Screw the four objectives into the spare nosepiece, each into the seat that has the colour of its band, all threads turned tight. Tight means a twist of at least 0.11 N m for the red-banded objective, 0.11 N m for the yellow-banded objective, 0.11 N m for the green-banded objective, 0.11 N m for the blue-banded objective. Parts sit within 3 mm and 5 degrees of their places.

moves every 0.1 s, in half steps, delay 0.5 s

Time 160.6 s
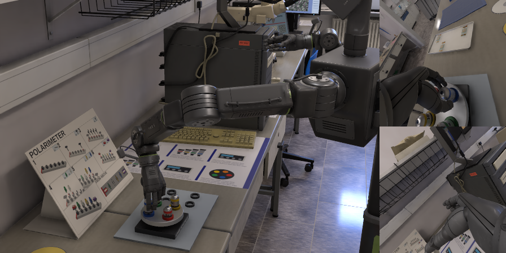C521 R579599722411515458458506591081t513490603i518589604m503590605r489590602l476588586e667655706 L470692589494598518467481593031t513483605i520438605m506439605r491467556l482467550e508604557

L500500500501572502500t501483495i499508498m499506497r500499498l501500498
L499500498501610502500t502477493i499511497m499508496r500500497
L499500498500636500500t501479493e510476457
L500498500500648500500t502477492i498512496m500510496r500500498l501500498e516492435
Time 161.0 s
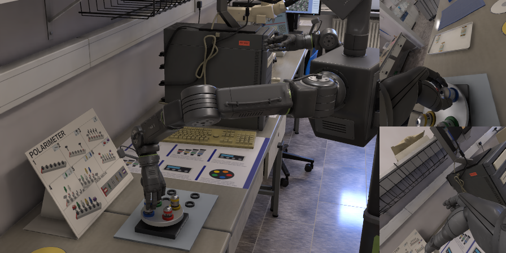C521 R579599722411515458458506591081t513490603i518589604m503590605r489590602l476588586e667655706 L470692589494598518469481593023t513479605i521443606m506443605r491467556l482467550e508604557

Re498500501 L501500502500650500500t502475490i498513495m500511495r500500498e524514419
Re498500501 L500500503500650500500t502472489i498514495m500512495r500500498l500500498e535536403
L500498503501650502500r500500498l500500498
L501498502501650502500t502473489i498515495m500513495r500500498
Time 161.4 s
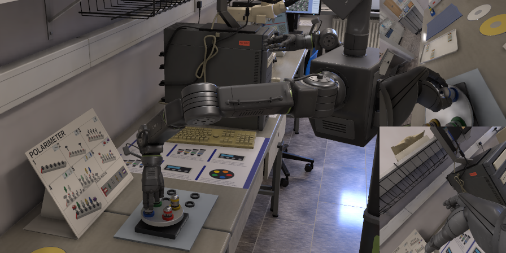C521 R579599722411515458458506591081t513490603i518589604m503590605r489590602l476588586e667655706 L470692589500598519503481598020t513477604i520444606m505444605r492466554l482467549e509602554

L502498503501650502500r500500498l500500498
L504498502501648502500
L504498502503642500500m500514494r500499498l500499498
L504498502503634500500
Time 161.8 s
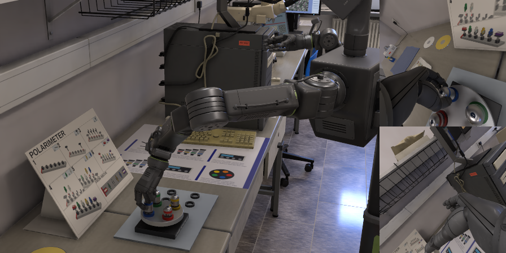C521 R579599722411515458458506591081t513490603i518589604m503590605r489590602l476588586e667655706 L470692589515598512576481561019t513476604i520444605m505444605r492466552l483467547e512603542

L504498502501628502500e505508494
L504498502501624502500
L504498499500626500500t504474489r500499499l500499499
L504498499500634500500
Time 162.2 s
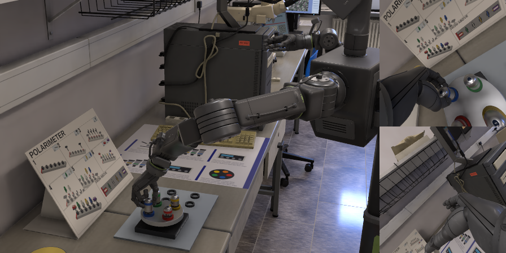C521 R578599722411516458458506591081t513490603i518589604m503590605r489590602l476588586e667655706 L470692589519598495596481480019t512476604i521444605m505443605r492467550l482467545e518605530

L504498499500644500500
L506498501502650499500
L506498498502652499500
L506498498500652500500e465514587
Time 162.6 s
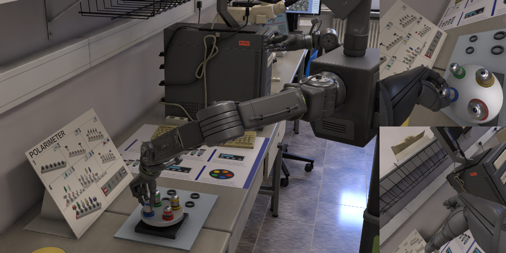C521 R578599722411516458458506591081t513490603i518589604m503590605r489590602l476588586e667655707 L470692589512598485562481424019t511475604i521444605m505443605r492466548l482466543e519606528

L506498498500652500500
L506500498498652501500e472490592
L505500496498650501500t505474489i497515495r499499499e473476591
L504498495498650501500e476458588
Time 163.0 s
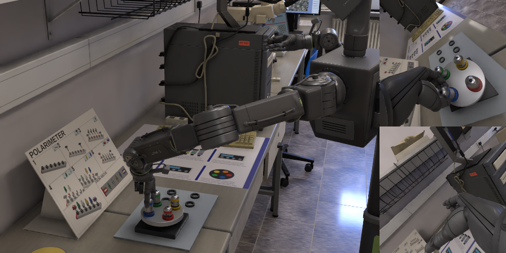C521 R579599722411516458458506591081t513490603i518589604m503590605r489590602l476588586e667655707 L470692589496598481480480404019t512475604i521444605m505443605r492465547l482465543e516611535

L502498496498636501500t506472488i497513495m500512495e484456572
L502496496498592501500
L500498497498546501500
L502498496t502473489
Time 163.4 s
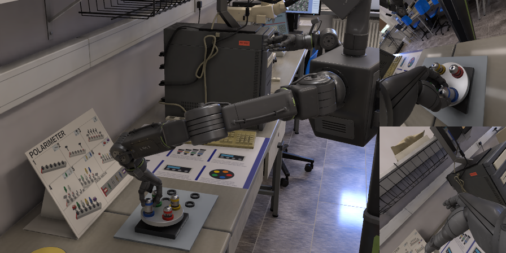C521 R578599722411515458458506591081t513490603i518589604m503590605r489590602l476588586e667655706 L470692589483598492413481455019t511476604i521445605m505444605r492465547l482465543e511613548

Lt501476491i498513496m500510496
Lt500480494i498511497m500509497
Lt501480493
Lt501491498i499505499m500504499
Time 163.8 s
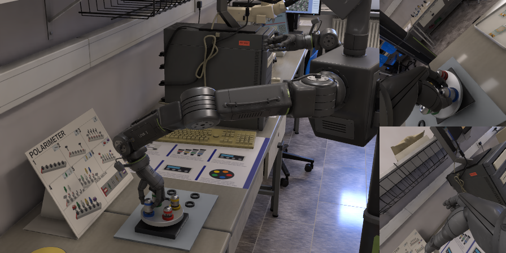C521 R579599722411515458458506591081t513490603i518589604m503590605r489590602l476588586e667655706 L470692589482598506406481529019t514476604i520445605m505445605r491464547l482465542e508606560

L502498499500498500500t501500500i501500500m500499500
L502498499500488500500t500501500i500499500
L502498499500474500500t500501500i500498500m500498500
L502498499500438500500t500501500i500498500m500497500
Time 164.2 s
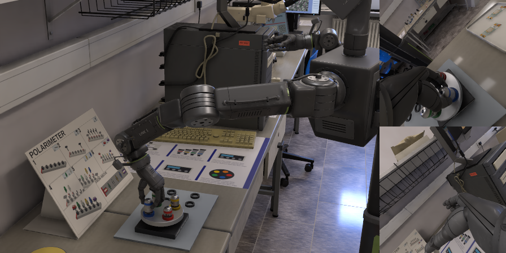C521 R579599722411515458458506591081t513490603i518589604m503590605r489590602l476588586e667655706 L470692589482598507408481535020t513477604i519444605m504445605r491464547l482465542e508606561

L503500500500398500500t501503500i500496500m500496500e505506474
L501500502500368500500
L501500502500354500500i500499500m500499500e517514430
L501498502502350499500t499502500m501500500r500501503l500501503
L500496500503350500500i500500499m501500500
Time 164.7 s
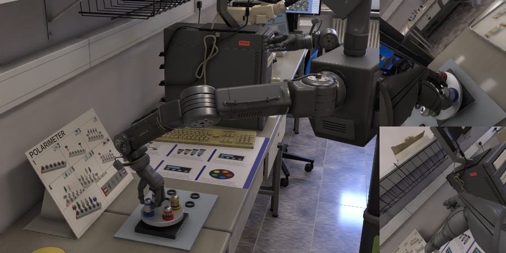C521 R579599722411515458458506591081t513490603i518589604m503590605r489590602l476588586e667655706 L470692589482598505406481527024t513479605i520442605m504443605r491464547l482465542e508606560

L498496501503348500500i500499500m501499500r500502506l501502505
L498496501501348502500i500499500r500501503l500501502
L498496501503350500500e535490423
L500498500503354500500r500500502l500500501
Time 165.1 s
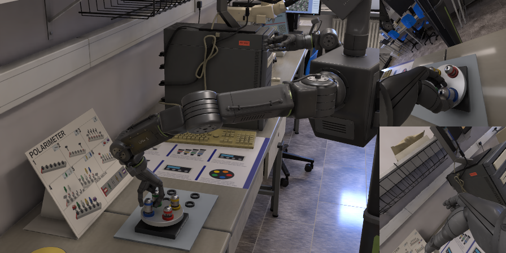C521 R579599722411515458458506591081t513490603i518589604m503590605r489590602l476588586e667655707 L470692589483598491412481456029t514482605i520439605m504440605r491464547l482465543e509607554

L501496502504360502500e527488449
Re498500501 L501496502504368502500e521496464
Re497500500 L502496503504374502500r500500502l501500501e518512471
L501498502503370500500l501500501
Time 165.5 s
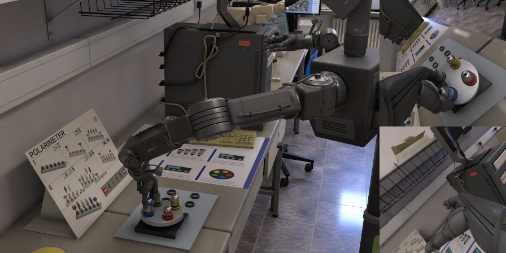C521 R579599722411515458458506591081t513490603i518589604m503590605r489590602l476588586e667655706 L470692589496598480478480405031t513483605i520439605m505439605r491466552l482467547e513607539

L499498498501364502500l501500501
L496498498501354502500l500500502
L498498497500350503500l500500501
L499498498500348503500
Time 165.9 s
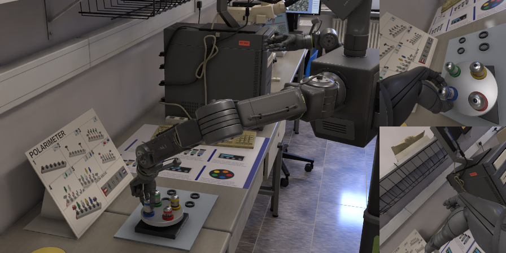C521 R579599722411516458458506591081t513490603i518589604m503590605r489590602l476588586e667655707 L470692589511598483554480418031t513483605i520439605m505439605r491466554l482467548e518605530

L500498497500348503500e469508561
L502498496498348501500e464500575
L505500496499348498500e462484586
L505498496499348498500e463476593
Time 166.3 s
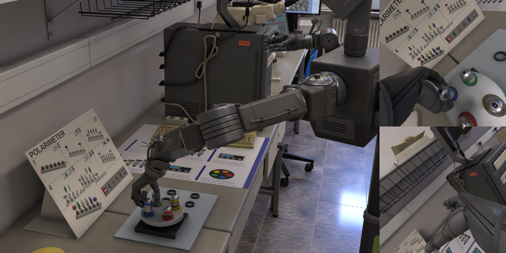C521 R579599722411516458458506591081t513490603i518589604m503590605r489590602l476588586e667655707 L470692589520598496596480481032t513483605i520439605m505439605r491466555l482467550e519607528

L503496498499348498500e467474595
L503496498497348500500e475482587
L504496499499356498500e481484577
L503496500499398498500
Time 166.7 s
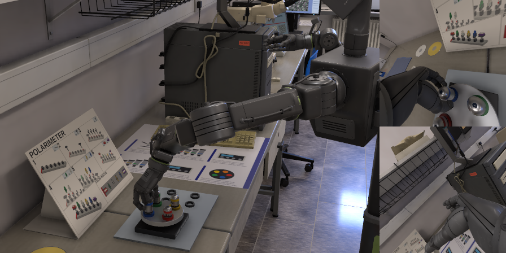C521 R579599722411515458458506591081t513490603i518589604m503590605r489590602l476588586e667655706 L470692589515598513576480562032t513483605i520439605m505439605r491466555l482467550e515609537

L501496502499446498500
hold
L502498499500496500500
hold
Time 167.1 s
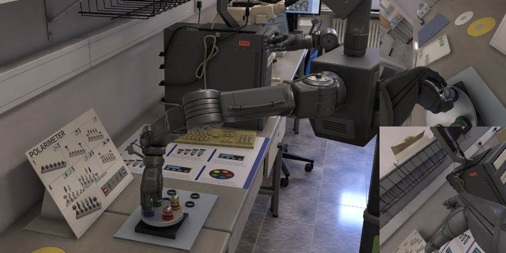C521 R579599722411515458458506591081t513490603i518589604m503590605r489590602l476588586e667655706 L470692589500598520501480598032t513483605i520439605m505439605r491466555l482467550e509605551

hold
hold
Lt500494500i500505500m500505500
hold
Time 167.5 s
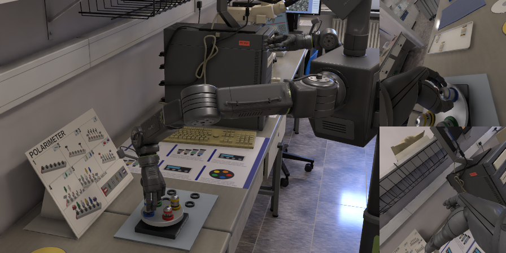C521 R579599722411515458458506591081t513490603i518589604m503590605r489590602l476588586e667655706 L470692589494598518468481593032t513483605i520439605m505439605r491466555l482467550e508604557

L504498499500502500500i500505500m500505500
L503498500500506500500t500495500i500505500m500505500
L502498499500518500500t500494498i500503499m500503499
L502498499500534500500t501483495i499508498m499507497r500500498l500500498
L499498498500572500500t502473489i498513495m499512494l501500498
L499498498500610500500t502472488i498514495m499513494r500500497e508478471
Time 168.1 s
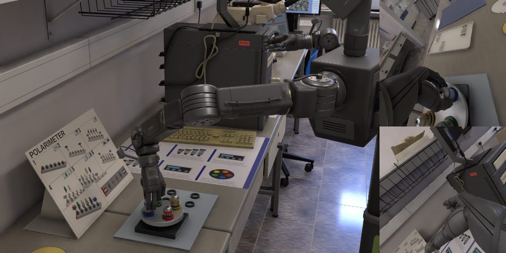C521 R579599722411515458458506591081t513490603i518589604m503590605r489590602l476588586e667655706 L470692589494598518468481593024t513479605i520442605m505442605r491466555l482467550e508604557

L499498498501636502500t502472488i498515495m500514494l501499498
L500498500501648502500r500500498e514492436
Re500498500 L501498502501650502500r500500498l500500498e526514415
Re498498501 L501498502500650500500r500500498l500500498e535534403
